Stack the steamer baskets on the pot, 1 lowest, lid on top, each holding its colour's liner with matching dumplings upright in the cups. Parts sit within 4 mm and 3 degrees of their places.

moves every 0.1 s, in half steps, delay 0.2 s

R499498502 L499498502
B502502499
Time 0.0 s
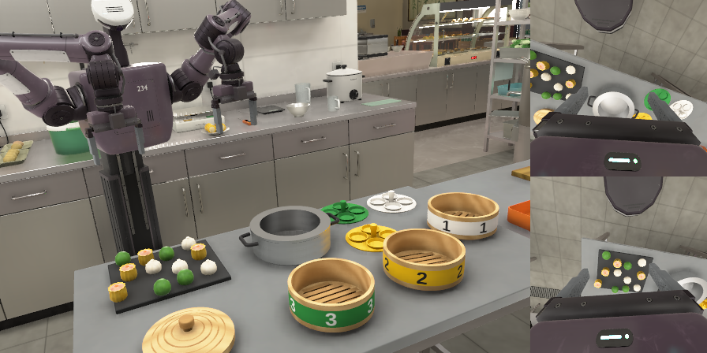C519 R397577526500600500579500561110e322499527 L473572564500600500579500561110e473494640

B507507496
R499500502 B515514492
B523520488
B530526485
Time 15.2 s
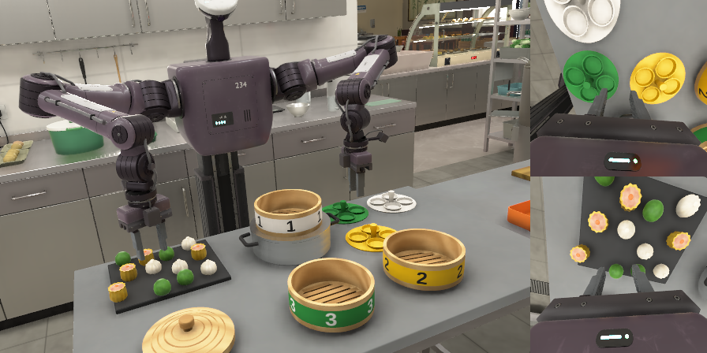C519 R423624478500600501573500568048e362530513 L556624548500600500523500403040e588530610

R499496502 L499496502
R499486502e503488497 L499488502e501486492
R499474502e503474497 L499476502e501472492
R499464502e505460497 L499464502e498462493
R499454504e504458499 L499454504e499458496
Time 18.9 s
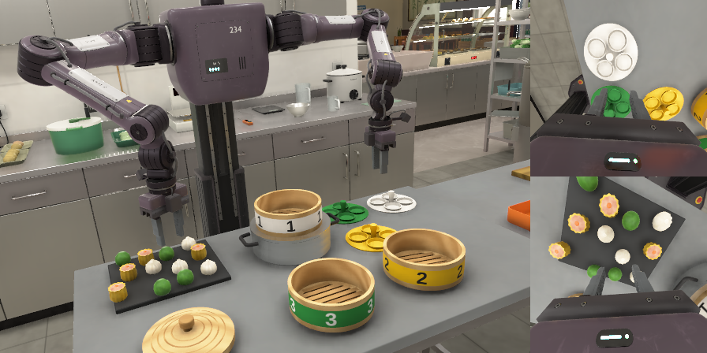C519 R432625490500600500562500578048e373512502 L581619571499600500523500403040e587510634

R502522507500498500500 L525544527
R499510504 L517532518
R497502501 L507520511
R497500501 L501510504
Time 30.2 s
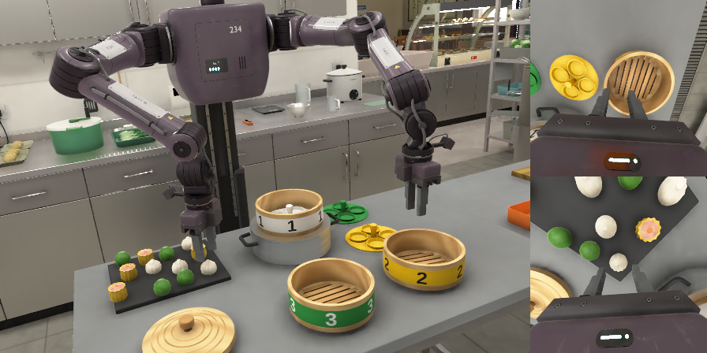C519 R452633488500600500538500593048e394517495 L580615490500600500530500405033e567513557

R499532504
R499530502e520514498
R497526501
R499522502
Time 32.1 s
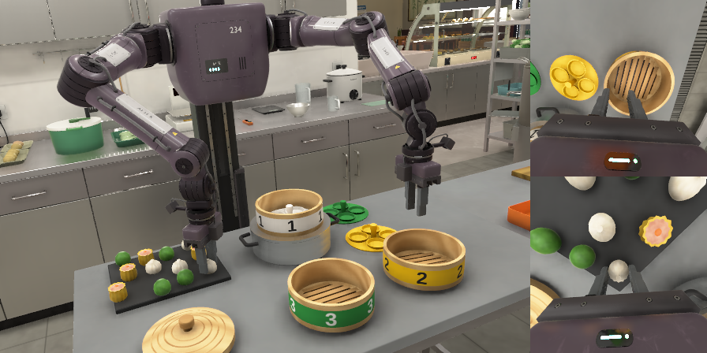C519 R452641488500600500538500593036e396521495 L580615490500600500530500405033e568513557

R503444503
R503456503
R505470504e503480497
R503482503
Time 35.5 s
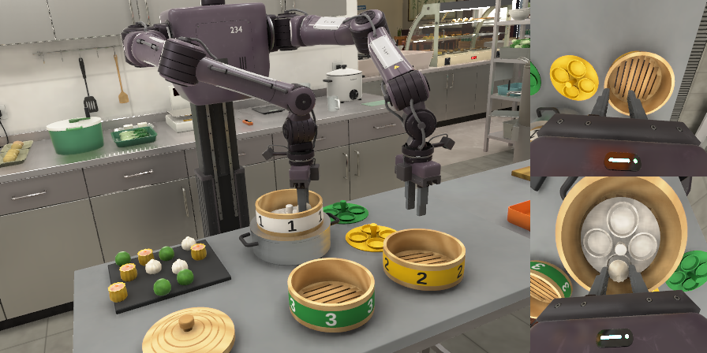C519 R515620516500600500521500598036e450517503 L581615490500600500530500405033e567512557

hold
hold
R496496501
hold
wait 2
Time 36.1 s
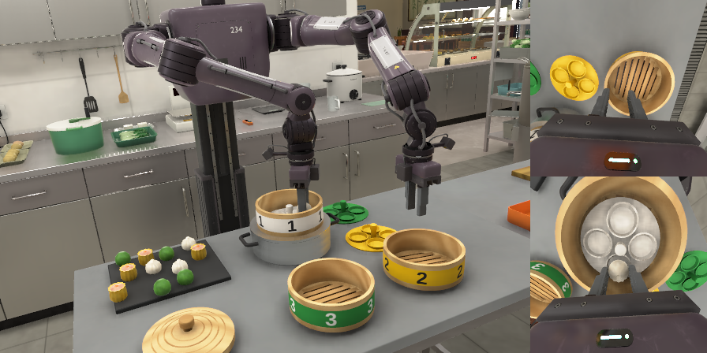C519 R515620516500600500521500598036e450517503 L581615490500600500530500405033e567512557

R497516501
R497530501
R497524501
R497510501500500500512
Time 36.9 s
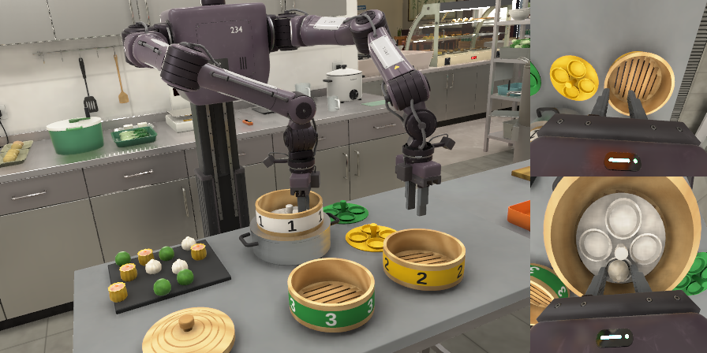C519 R515625515500600500522500598048e451520504 L581615490500600500530500405033e567512557

hold
R497480501e503484499
R496462501
R485444501500498500500
R472432504500494500500
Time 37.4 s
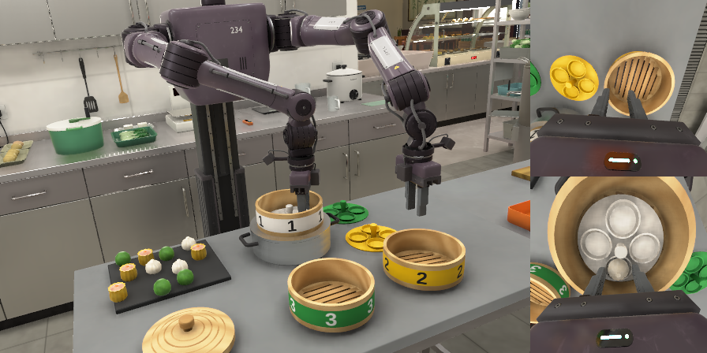C519 R515622515500600500521500598048e451519504 L581615490500600500530500405033e567512557

R444438503500490500500
R418454505500486500500
R403472507500484500500e426472470 Le492508493
R398486510500482500500e424474476
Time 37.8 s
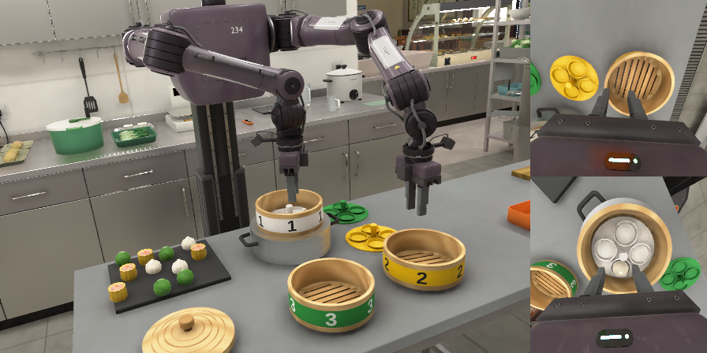C519 R504608516500600500514500599048e439509497 L581615490500600500530500405033e568512557

R398494510502480501500e422486481
R401500508501482503500e423496486
R398504510499482502500e419496491
R398506510500482500500e411494495
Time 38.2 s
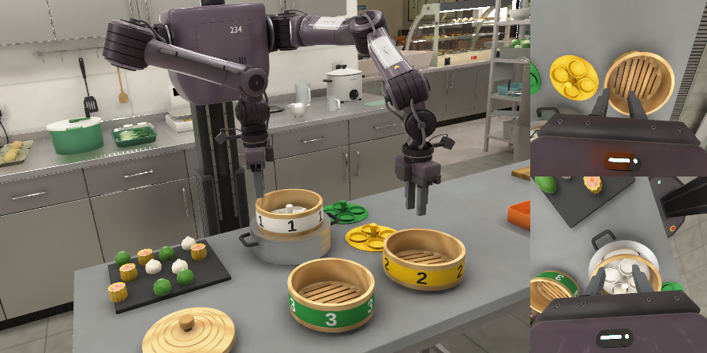C519 R485606518500600500502500600048e425506493 L580615490500600500530500405033e567512557

R399508508500482500500e410496501
R399510508500482500500e412498507
R401518508500482500500e410504513
R405526509500482500500
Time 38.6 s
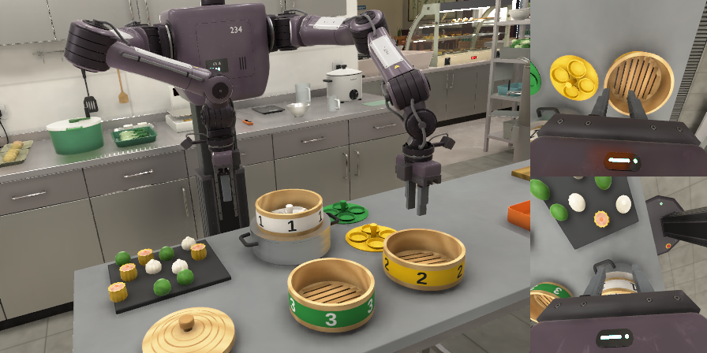C519 R460608520500600500486500599048e400504493 L580615490500600500530500405033e568512557

R411540509500484500500e403536528
R420554506499486502500e407558535
R437562505499488502500e437552532
R459566504500492500500e465542524
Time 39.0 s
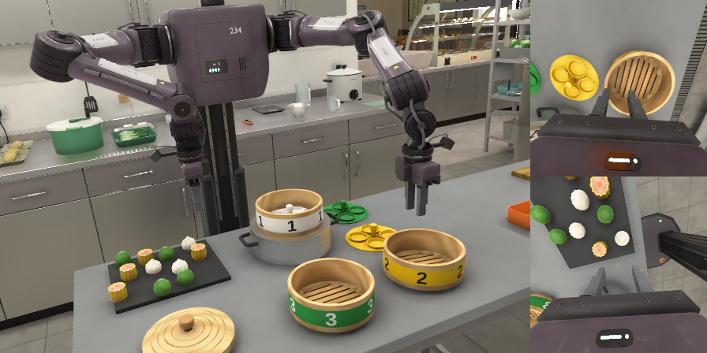C519 R442616521501600500475500597048e384508497 L580615490500600500530500405033e567512557

R478560503500496500500e480542517
R491544501
R497528501
R499516502
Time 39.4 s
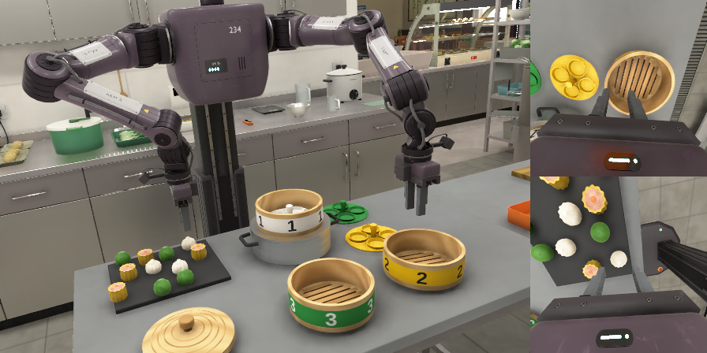C519 R434629522500600500470500595048e373519503 L580615490500600500530500405033e567512557

hold
hold
hold
hold
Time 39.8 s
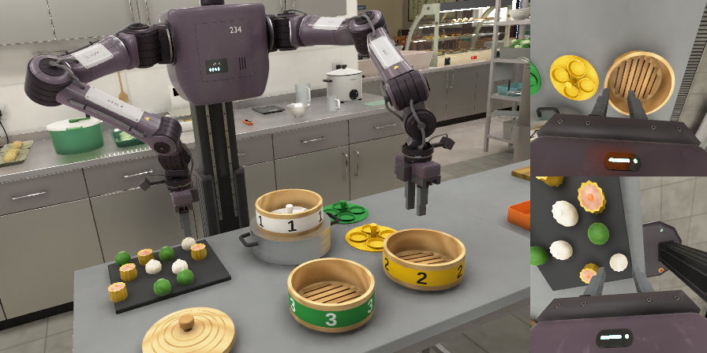C519 R434632522500600500470500595048e373521504 L580615490500600500530500405033e567512557

hold
R501500503
R503500503
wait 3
R497512501
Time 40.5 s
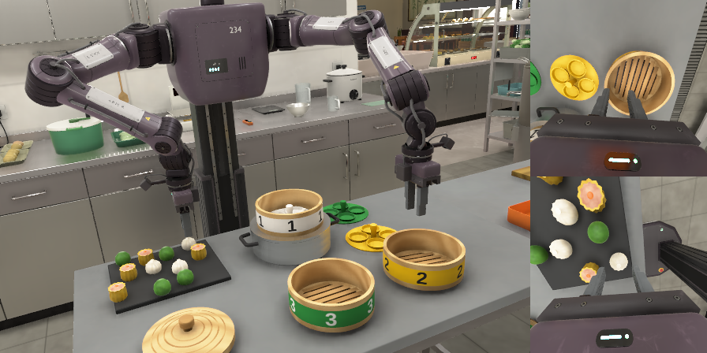C519 R434633522500600500470500595048e374521503 L580615490500600500530500405033e567512557

R497526501
R499532502
R499532502
R501528503
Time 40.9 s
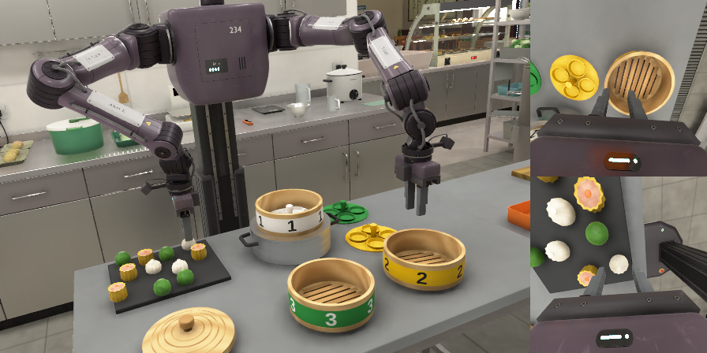C519 R434636522500600500470500595048e375523503 L580615490500600500530500405033e567512557

R499522502
R499512502
hold
R499498502
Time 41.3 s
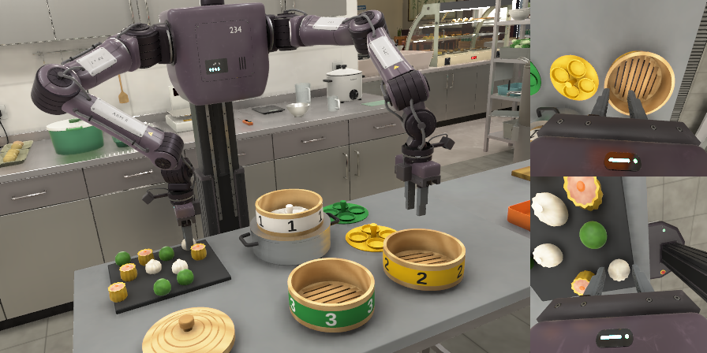C519 R434642522500600500470500595048e377526503 L580615490500600500530500405033e567512557

R499498502500500500487
hold
hold
hold
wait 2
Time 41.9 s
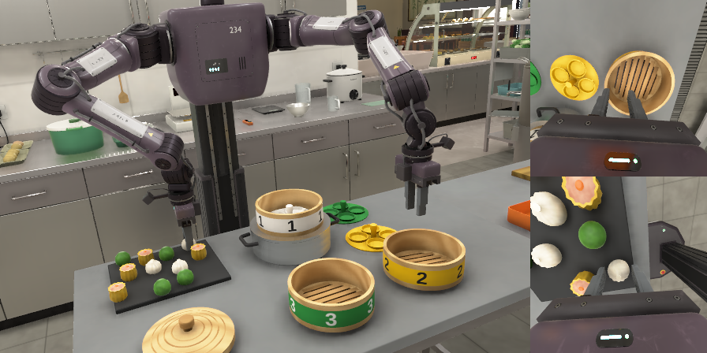C519 R434643522500600500470500595040e377527503 L580615490500600500530500405033e567512557

hold
hold
R499496502
R499486502
R500472500
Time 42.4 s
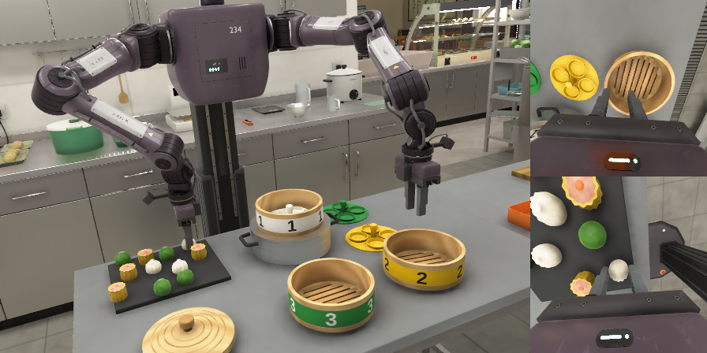C519 R434642522500600500470500595036e377527503 L580615490500600500530500405033e567512557

R502456501500498500500
R504448501
R506452502500498500500
R508464501
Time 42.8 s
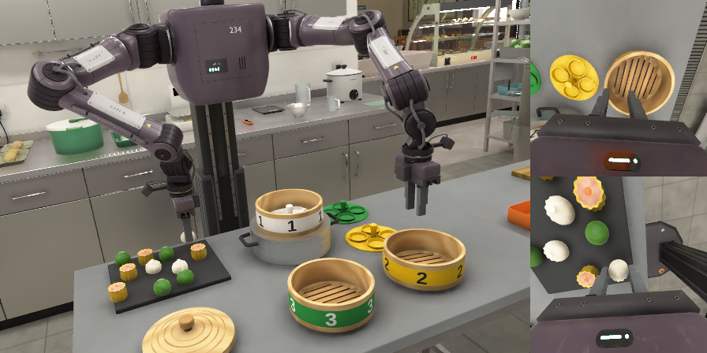C519 R434635522500600500469500595036e375524503 L580615490500600500530500405033e567512557

R506478502499498502500
R504488501
R502494501
hold
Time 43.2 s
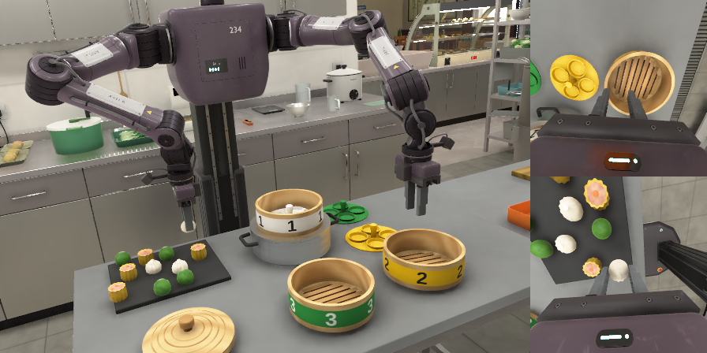C519 R436628521500600500468500595036e374521503 L580615490500600500530500405033e567512557

hold
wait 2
R501482503500498500500
R508462501500496500500
R526446498498492499500
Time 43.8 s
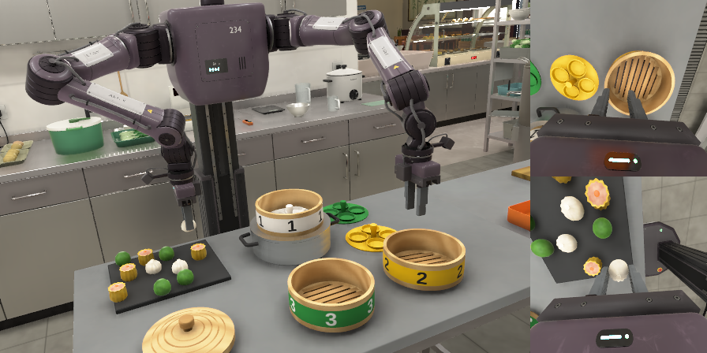C519 R436628521500600500468500595036e374521503 L580615490500600500530500405033e567512557

R545440496500488500500
R566442490500482500500
R584450487500476500500
R592458487500472500500
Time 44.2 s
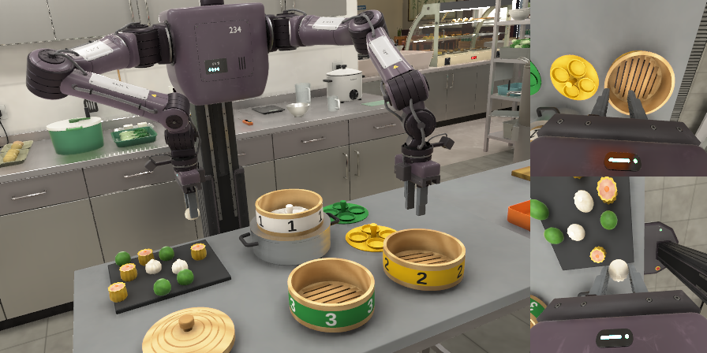C519 R443616520500600500460500592036e382516498 L580615490500600500530500405033e567512557

R596466489500470500500e603466472
R599472487500470500500e610454478
R597476485500472500500e600472490
R597484485500472500500e589488497
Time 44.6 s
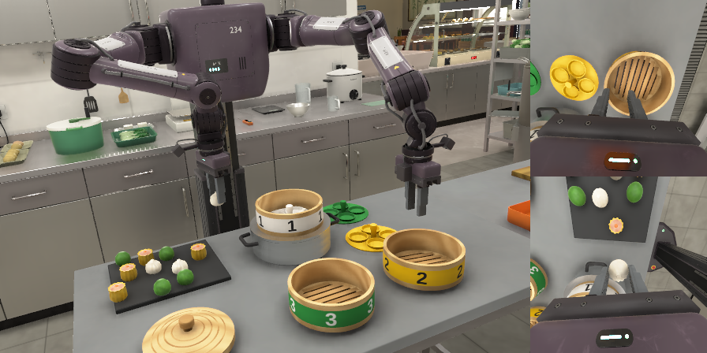C519 R462608517500600500444500583036e398512493 L580615490500600500530500405033e567512557

R597492485498470499500e589494503
R595508484499470497500e589504512
R591524485501472498500e586512515
R571544489500478500500
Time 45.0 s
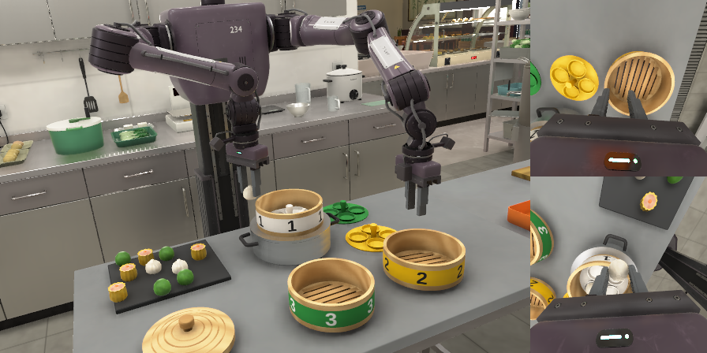C519 R484605513499600500426500568036e420507492 L580615490500600500530500405033e568512557

R546558494498486499500
R522558497499492497500e525546512
R504552499
R496540501
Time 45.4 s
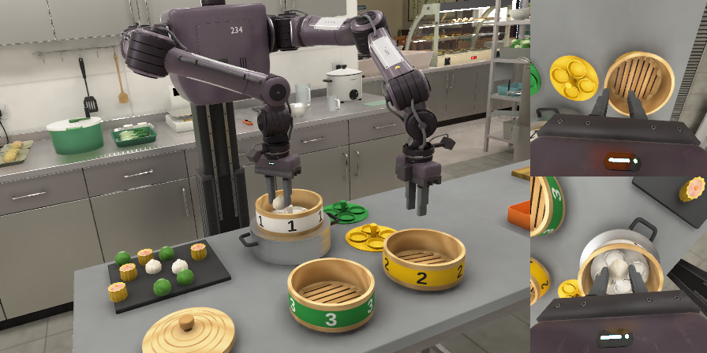C519 R501614510499600500416499554036e436512496 L581615490500600500530500405033e568512557

R496528501
R498516499
R499508502500500500512
hold
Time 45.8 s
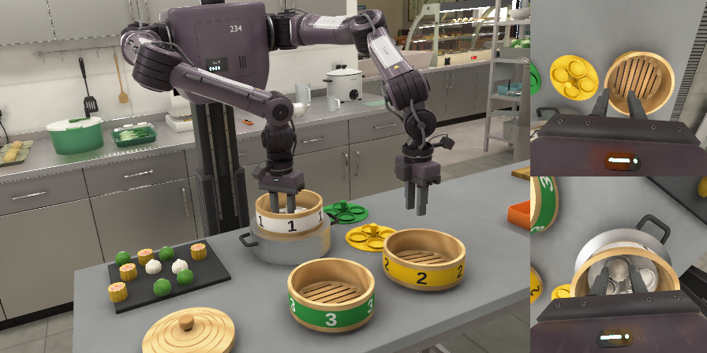C519 R502624510500600500415500553036e438519498 L580615490500600500530500405033e567512557

hold
R496498501
hold
hold
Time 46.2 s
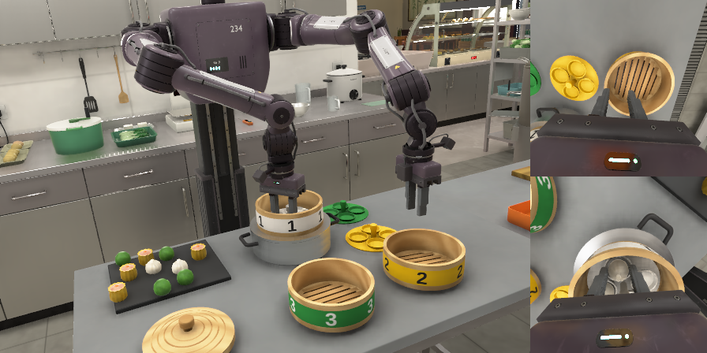C519 R502625510500600500415500553048e438519498 L581615490500600500530500405033e567512557

hold
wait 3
R495498503
hold
R496500501
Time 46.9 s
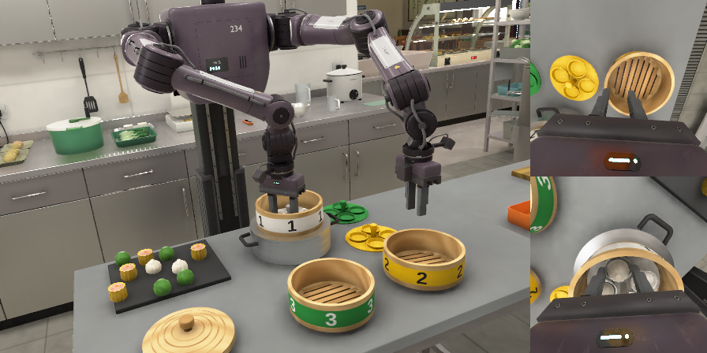C519 R502625510500600500415500553048e438519498 L581615490500600500530500405033e567512557

hold
hold
R497478501
R496456501
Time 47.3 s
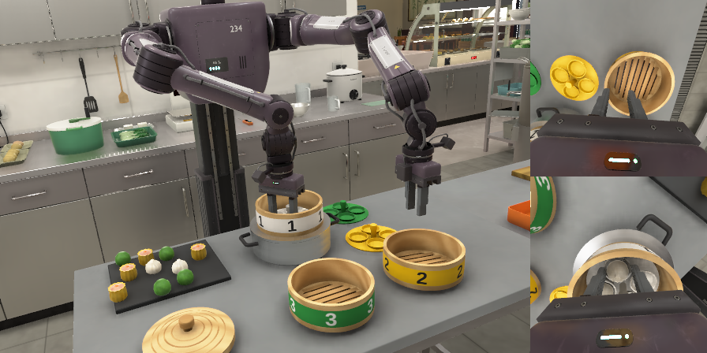C519 R501625510500600500415500553048e438520498 L581615490500600500530500405033e567512557

R488436498
R472426495500498500500
R443434488500496500500
R414454479500494500500e419462478
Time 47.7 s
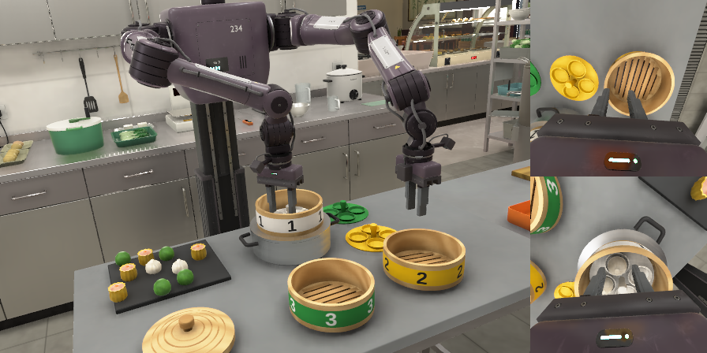C519 R501616510500600500415500553048e435515496 L581615490500600500530500405033e567512557

R398480472500492500500e406474485
R392502470500492500500e402488492
R393518472502492501500e406498499
R395526473502492501500
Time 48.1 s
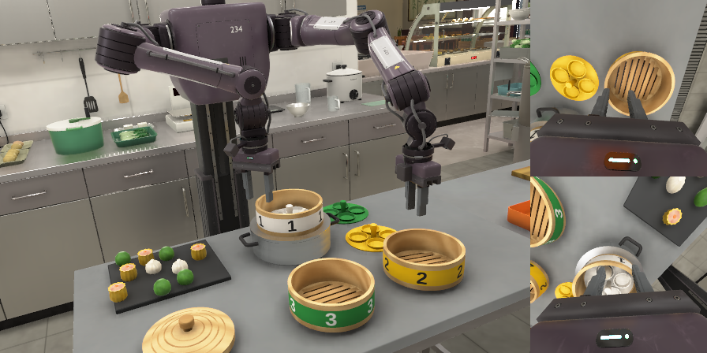C519 R484606505500600500413501549048e418507492 L580615490500600500530500405033e567512557

R397530473499494502500
R399534474499494502500
R401540475500492500500
R404546473498492499500e429506524
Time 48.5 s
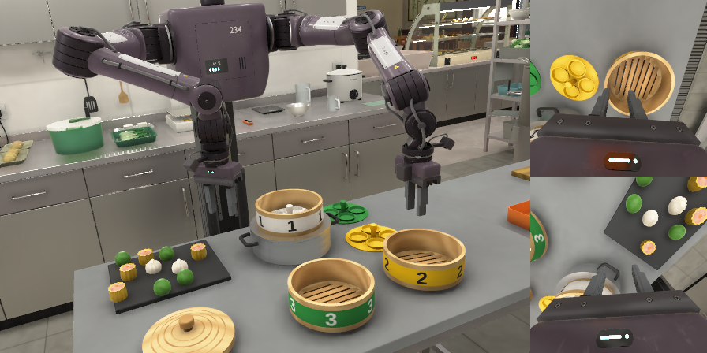C519 R461612499500600500410500544048e396507494 L580615490500600500530500405033e568512557

R417552478500494500500e442520524
R434554483500496500500e457536522
R455550490
R477542495498498499500
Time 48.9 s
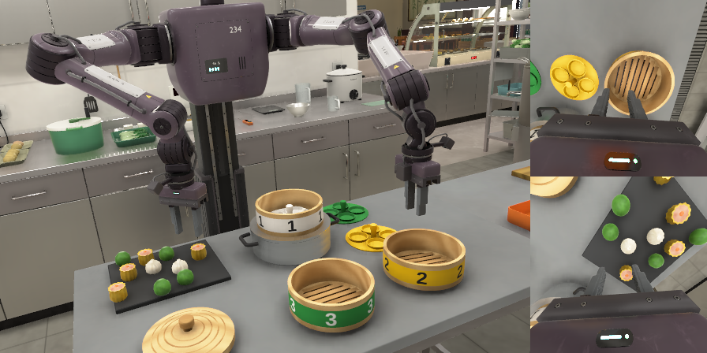C519 R440622493500600500408500539048e379510499 L580615490500600500530500405033e567512557

R490530499
R497516501
hold
R501500503
